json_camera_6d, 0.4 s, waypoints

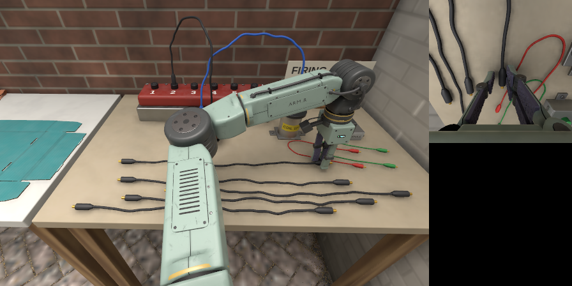R 316 48 612, 9 76 64, 0 -65 76, 24. Base. Camera 1308, 0 -76 -64
{"arm": {"position": [0.316, 0.048, 0.612], "rotation": [-0.996, 0.070, 0.060, 0.000, -0.646, 0.764], "gripper": 0.024}, "base": [0.000, 0.000, 0.000]}

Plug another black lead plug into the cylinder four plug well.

{"arm": {"position": [0.315, 0.055, 0.612], "rotation": [-0.996, 0.070, 0.060, 0.001, -0.645, 0.764], "gripper": 0.024}, "base": [0.000, 0.000, 0.000]}
